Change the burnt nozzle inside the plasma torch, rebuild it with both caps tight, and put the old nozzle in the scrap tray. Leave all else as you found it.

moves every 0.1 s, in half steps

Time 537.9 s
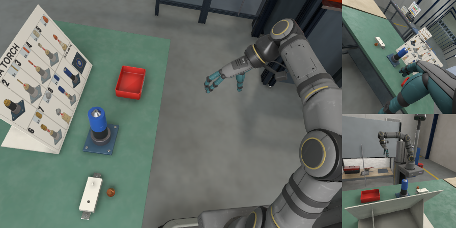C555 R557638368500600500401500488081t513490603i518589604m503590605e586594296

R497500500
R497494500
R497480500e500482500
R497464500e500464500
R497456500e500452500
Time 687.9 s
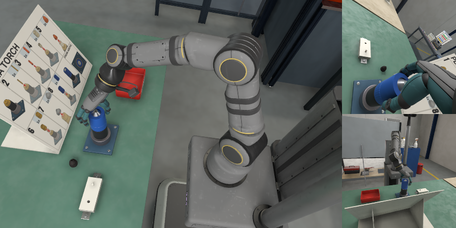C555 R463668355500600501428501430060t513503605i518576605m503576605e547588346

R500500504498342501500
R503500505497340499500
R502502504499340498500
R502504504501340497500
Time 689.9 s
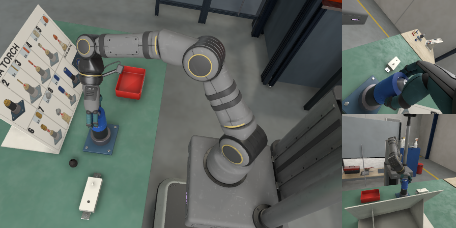C555 R463668355500600500485501401045t512509605i518567605m504566605e533601358

R501500502500662500500
R501500502500662500500
R503500501500658500500
R503500501500642500500
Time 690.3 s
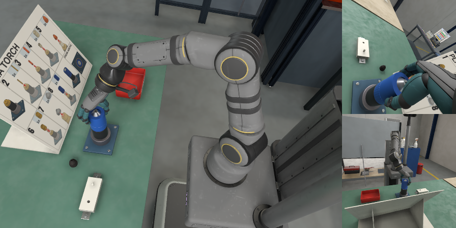C555 R463669355501600500413501451045t512509605i518567605m504566605e548588347

R504500503501626502500
R504502503501610502500t505521497
R503500501501598502500
R502500499500586500500e513492455
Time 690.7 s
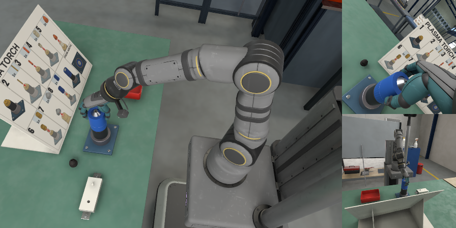C555 R463669356501600500401501511045t514510605i518569605m504567605e555584336

R501500497500578500500
R501500497500574500500
R501500497500582500500
R501500497503592501500e476504470
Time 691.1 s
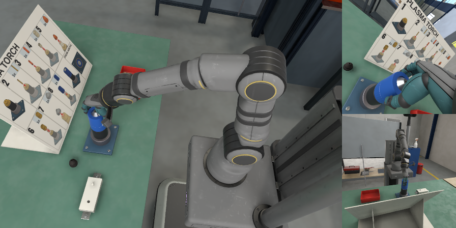C555 R464669356501600498414502552045t513510605i518569605m504568605e555584331

R499500498503604501500t503518497m500491498
R499500498504620500500
R497500499504636500500
R499500498504650500500
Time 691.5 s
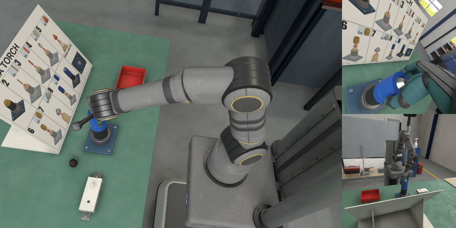C555 R464669356500600499466501594045t514509605i518568605m503566605e547586326

R499500498503656501500
R499500498502660499500
R499500498502658499500t502520497m500493499
R499500498501648497500
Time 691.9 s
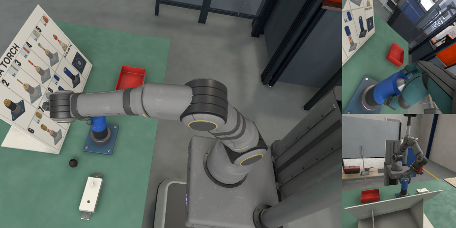C555 R464669356499600500552500585045t513509605i518568605m503566605e529596320

R499500498501630497500t502519498i500488499m500494499
R497500499499570498500t501508500i500495500m500497500
R497500499500496500500t501500500i499500500m501500500
R500500500500426500500t501499500i500501500m500501500
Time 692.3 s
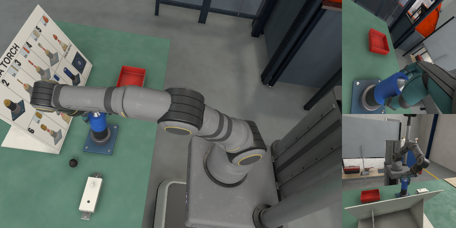C555 R464669356500600500580500560047t512508605i518569605m503567606e519605322

R500500500500380500500t501498500i500501500m500501500
R498500501500354500500t500498500i500501500m500502500
R500498500500344500500t500496500i500503500m500503500
R501498497500340500500t499494500i500506500m501507500
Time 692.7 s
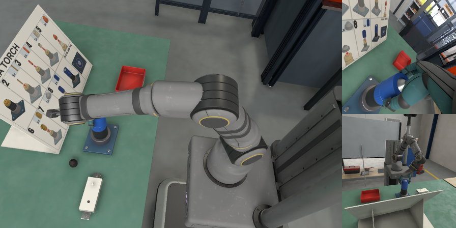C555 R463669356500600500509500600053t514505605i517571605m503570606e533593320

R501500497500340500500t499496500
R501500497500350500500t499499500
R501500497500366500500
R501498497500380500500
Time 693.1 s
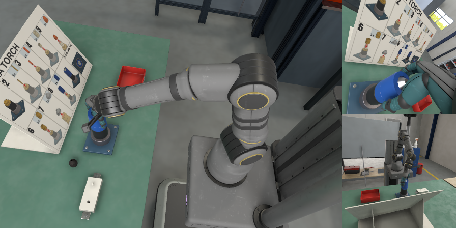C555 R464669355501600499433501574061t513502605i518576605m504575606e550585327

R500498500499396503500
R499498503499410503500
R498496505499420503500
R498496505501426502500e507502530
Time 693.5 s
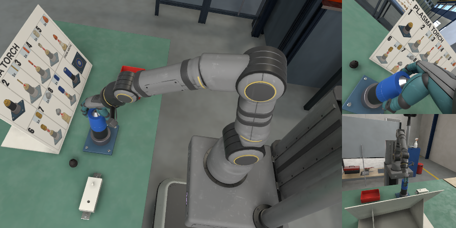C555 R464669355502600499405502531060t513503605i518576605m504575605e555584331

R497496504501422502500
R497498504499412503500e492508547
R496496500499402503500
R496496500497390504500
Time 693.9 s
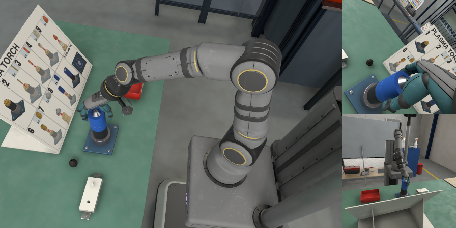C555 R464669355502600501401502483060t513503605i518576605m504575605e554585337

R496496500496372502500
R497498499496354502500
R498500501496344502500
R502500504498342501500
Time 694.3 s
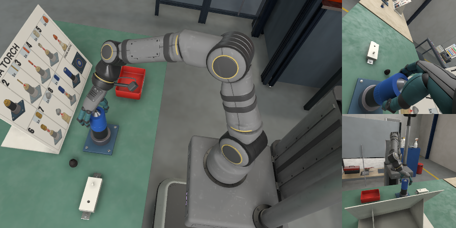C555 R463668355500600500444500417060t513503605i518576605m504575605e544591350

R502502504497340499500
R502502504499340498500
R502504504501340497500
R502502504501350497500t500504500i500496500m500495500
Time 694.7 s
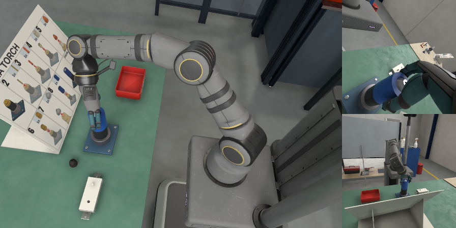C555 R463668355499600499530500405060t513503605i518576605m504575606e528605358

R502502504501364497500
R503502501501394497500i500496500m500495500
R503502501503434496500t500504500i500495500m500495500
Rm500495500
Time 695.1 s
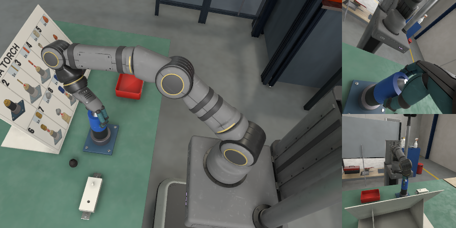C555 R463669355500600499576499435050t513507605i517570605m504569606e518616355

Rt500504500i500495500m500495500
Rt500501500i500499500m500499500
Rt500509499i500495499m500497499
R498500501500504500500t501517498i500490499m500494498
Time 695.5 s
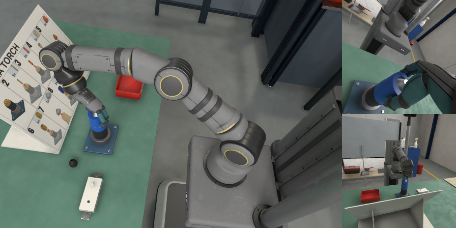C555 R464669355501600500578499437047t513508605i517569605m503568606e517616354

R500500500500530500500t501527495i500483497m500491497
R500500500500566500500t501529494i500482497m500490498
R501498502501604502500t502531493i499479496m500487497
R500498500500632500500
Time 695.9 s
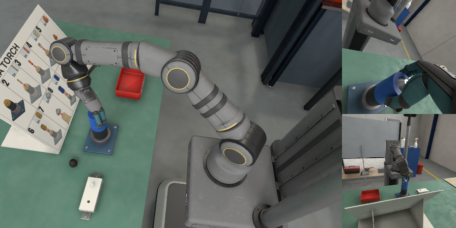C555 R463669355500600500549500413045t512510605i519567605m503567605e521613357

R500498500500650500500
R500498500500658500500t503531492
R498498501500660500500
R501498502500660500500
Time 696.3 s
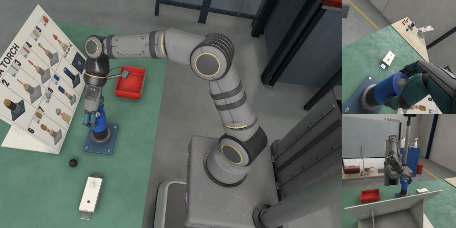C555 R463669355500600501475501403045t512509605i518567605m503566605e537598356

R501500502500660500500
R501500502500656500500
R501500502501642502500
R504500503501624502500
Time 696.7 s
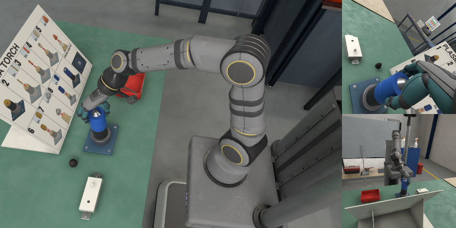C555 R463669355501600500406501466044t512509604i518567605m502566605e550587343

R504500503500610500500
R503500501500598500500
R502500499500586500500
R502500499501578502500e503496462
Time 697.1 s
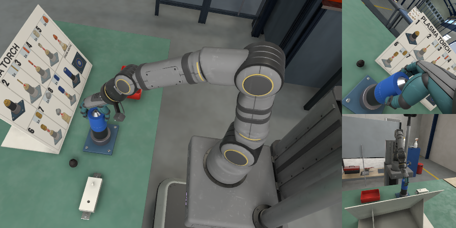C555 R463669355501600499402501521044t512511604i518568605m502567605e555584335

R502500499502572499500
R501500497502580499500
R500500500504596498500e474506462
R501498502504608498500
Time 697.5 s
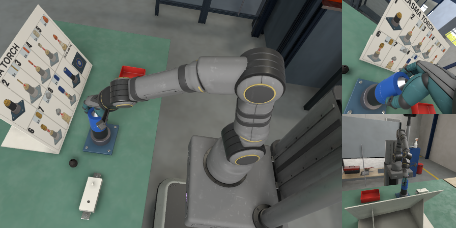C555 R463669355500600498422502563044t512511604i518568605m502568605e554584330

R501498502505626497500
R499498503505640497500
R500498500505652497500
R500498500504656498500
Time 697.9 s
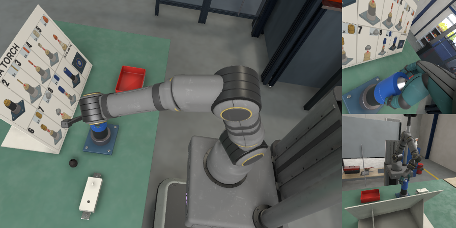C555 R463669356500600499490501600044t513510604i518568605m502567605e542588322

R500498500502658499500
R500500500502658499500
R500500500501646497500
R499500498499624498500t502526495i498482497m501490498
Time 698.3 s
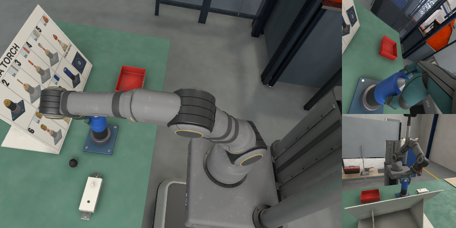C555 R463669356499600500570500572044t513510604i518567605m502567605e524601319

R500498500499560498500t501511499i499492499m501496499
R500498500499486498500t500499500i501500500m500501500
R500498500499418498500i501501500
R500498500500376500500t500499500i500502500m500501500
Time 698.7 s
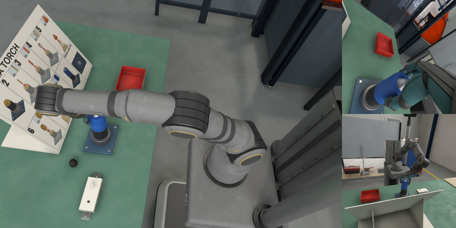C555 R463669356500600500565500576049t513508604i519569605m502569605e521604319

R500498500500354500500t500498500i500502500m500502500
R500500500500344500500t500496500i500504500m500504500
R499500498500340500500t500492499i500508500m500508500
R501500497500338500500t500494500i500505500m501506500
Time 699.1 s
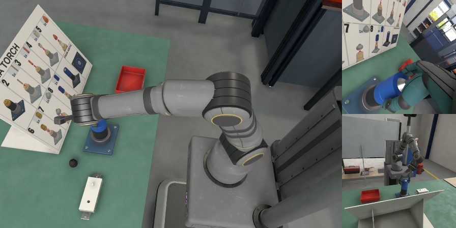C555 R463669356500600499485501599060t513502604i518575605m502574605e538590320

R501500497500350500500t500498500m501503500
R501500497500364500500t500501500
R501498497501378502500t500502500
R500498500501394502500t500502500
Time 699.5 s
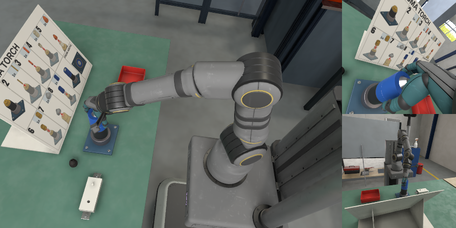C555 R464670355502600499420502560061t513502604i518576605m503576605e552584328

R500496504501410502500i499500500
R498496505501420502500e512498532
R496496506499426503500
R498496505499420503500e499504541
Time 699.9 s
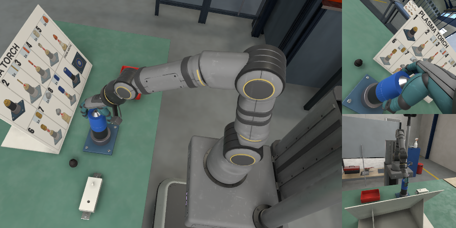C555 R464669355502600500402502520060t513503604i517576605m503576605e555584332

R497496504499410503500
R496496502497402504500
R496496500497386504500e465520567
R496496500497368504500
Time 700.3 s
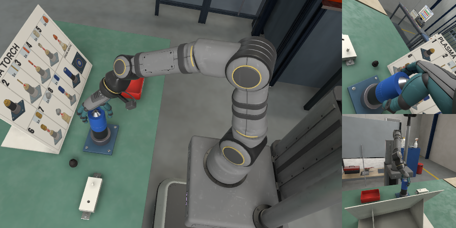C555 R464669355502600501404502472060t513503604i517576605m503576605e552585340

R496498502496352502500
R498498501496344502500
R500500504497342499500
R502502504497340499500
